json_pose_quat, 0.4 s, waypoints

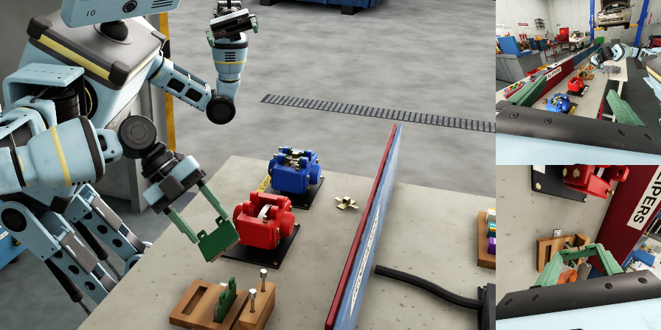R 459 -489 1004, 68 -23 -70, 73 32 60, 61. L 405 115 1206, 22 -97 -7, -94 -19 -30, 110. Base. Camera 654 -1344 1573, -13 88 -45, 99 14 0
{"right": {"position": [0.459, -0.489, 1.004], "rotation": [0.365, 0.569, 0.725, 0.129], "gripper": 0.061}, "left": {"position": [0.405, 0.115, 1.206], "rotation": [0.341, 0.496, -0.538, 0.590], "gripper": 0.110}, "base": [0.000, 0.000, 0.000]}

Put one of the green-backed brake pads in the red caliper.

{"right": {"position": [0.451, -0.512, 1.013], "rotation": [0.274, 0.808, 0.446, 0.270], "gripper": 0.050}}
